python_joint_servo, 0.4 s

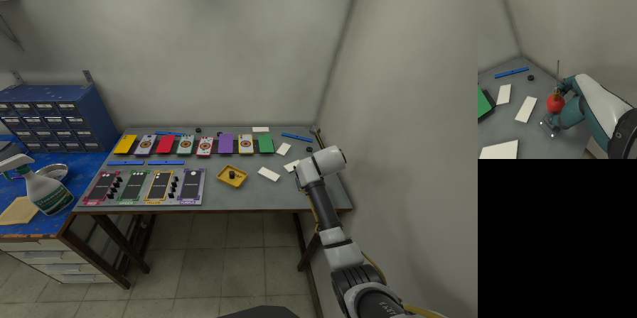R joints 20 20 91 -11 -73 89, 567 -438 133, 54 11 -84, 21 -98 0, 43, tips 15 18 124, 24 75 125, 6 76 125, -10 41 64, -22 39 58. Torso joints 375. Base. Head -13 42. Camera 83 -23 682, 71 -16 -69, -22 -98 0
arm.servo_j([0.351, 0.356, 1.590, -0.195, -1.276, 1.549])
arm.gripper.move(0.043)
arm.move_thumb(0.015, 0.018, 0.124)
arm.move_index(0.024, 0.075, 0.125)
arm.move_middle(0.006, 0.076, 0.125)
arm.move_ring(-0.010, 0.041, 0.064)
arm.move_little(-0.022, 0.039, 0.058)
torso.move(0.375)
base.move(0.000, 0.000, 0.000)
head.move(-0.222, 0.733)

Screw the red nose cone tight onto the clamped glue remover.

arm.servo_j([0.283, 0.635, 1.619, 0.498, -1.045, 1.013])
arm.gripper.move(0.034)
arm.move_thumb(0.015, 0.023, 0.124)
arm.move_index(0.024, 0.071, 0.125)
arm.move_middle(0.006, 0.071, 0.125)
arm.move_ring(-0.010, 0.040, 0.065)
arm.move_little(-0.021, 0.039, 0.059)
